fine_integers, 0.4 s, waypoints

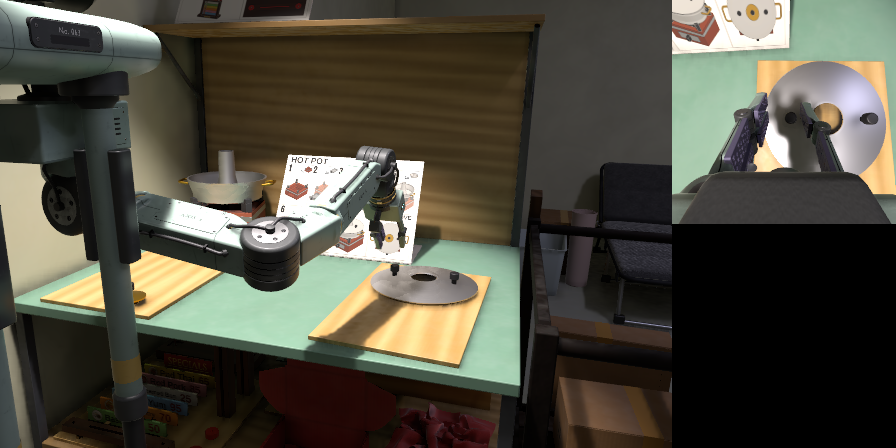R 670 -480 879, 57 -7 -82, -12 -99 0, 42. Base. Camera -589 -667 1242, 94 24 -25, 25 -97 1
67044,-48046,87886,29568,-1822,9356,4152,0,0,0

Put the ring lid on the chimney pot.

66455,-49066,85564,29536,-1895,9349,4153,6,0,-1
